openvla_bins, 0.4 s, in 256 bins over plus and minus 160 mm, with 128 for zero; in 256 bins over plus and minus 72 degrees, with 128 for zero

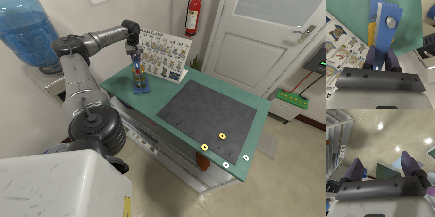R 357 521 75, 0 61 79, 12 79 -60, 94. L -168 -307 816, 0 61 79, -98 17 -13, 28. Base. Head 83 53. Camera 674, 0 -61 -80

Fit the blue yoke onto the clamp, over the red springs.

128 128 128 128 128 128 255 128 132 132 128 128 128 108 128 128 128 128 128
